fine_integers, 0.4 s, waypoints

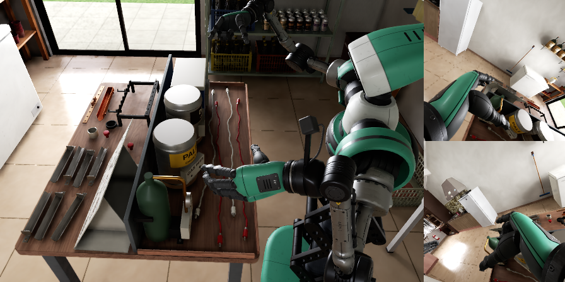R 489 -76 604, -12 94 -33, 99 14 5, 72, tips 15 -12 123, 15 105 124, 6 43 74, -10 40 66, -22 39 60. L 370 436 585, 58 -71 -41, -74 -67 11, 96, tips 15 12 123, 21 -106 124, 4 -106 125, -13 -107 122, -28 -104 102. Base. Camera 291 910 1080, 18 -71 -68, -97 -25 0
48931,-7552,60351,-13093,-15671,-9866,7169,1512,-1230,12298,1542,10534,12379,588,4344,7401,-1021,3997,6614,-2154,3885,6039,37022,43597,58473,21076,-8456,12870,9600,1502,1196,12309,2112,-10563,12425,396,-10617,12530,-1256,-10691,12154,-2815,-10436,10223,0,0,0

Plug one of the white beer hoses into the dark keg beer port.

47307,-3205,62956,-10296,-10390,-8520,7127,1492,-1200,12307,1577,10563,12423,589,4342,7389,-1029,4004,6610,-2150,3885,5933,37023,43601,58471,21077,-8456,12868,9600,1501,1196,12309,2112,-10563,12425,396,-10616,12531,-1257,-10692,12153,-2815,-10436,10223,-1,3,0
